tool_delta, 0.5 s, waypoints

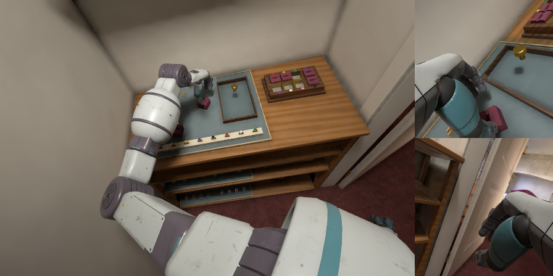R 462 981 150, 18 82 54, 57 -53 62, 30, tips 21 33 154, 30 83 155, 6 83 154. L -141 714 700, 2 100 4, -41 4 -91, 64, tips 21 -16 153, 30 -100 154, 6 -100 154. Base. Camera 1604, -15 83 53, 98 18 0

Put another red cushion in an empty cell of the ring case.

R500500500500500500500t500500500i500500500m500500500 L488510513499500501501t500500500i500500500m500500500 B500500500
